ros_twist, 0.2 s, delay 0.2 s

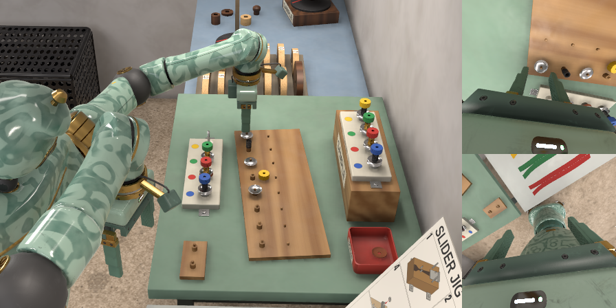R 348 32 231, 0 0 -100, 0 -100 0, 110. L 344 667 57, 0 -1 -100, 32 -95 1, 42. Base. Camera 746 -656 1014, -25 75 -61, 95 32 1

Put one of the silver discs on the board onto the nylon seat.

right_twist: {linear: {x: 0.000, y: 0.000, z: 0.000}, angular: {x: 0.00, y: 0.00, z: 0.00}}
right_gripper: {position: 0.110}
left_twist: {linear: {x: 0.018, y: -0.004, z: -0.051}, angular: {x: 0.00, y: 0.00, z: 0.00}}
left_gripper: {position: 0.042}
cmd_vel: {linear: {x: 0.000, y: 0.000}, angular: {z: 0.00}}
